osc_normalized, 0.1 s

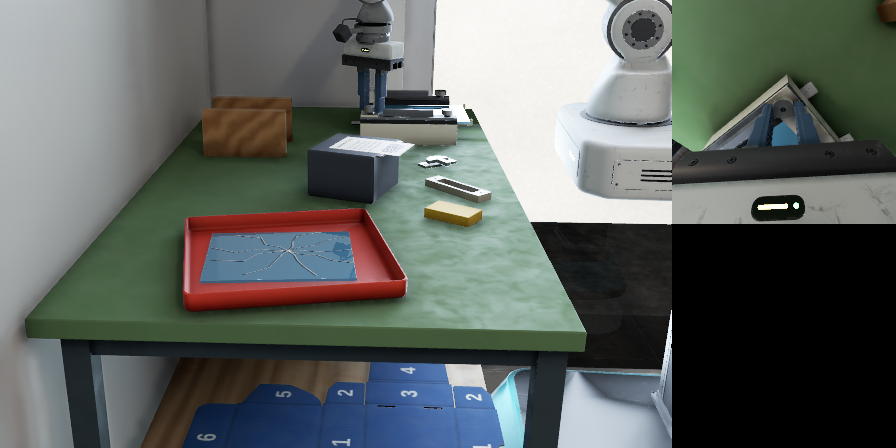R 524 -54 74, 0 -1 -100, 85 -52 0, 24. Base. Camera 435 1506 402, 9 -93 -34, -99 -10 0

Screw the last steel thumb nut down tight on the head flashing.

[0.000, 0.000, 0.000, 0.000, 0.000, 0.000, 0.70, 0.000, 0.000, 0.000]
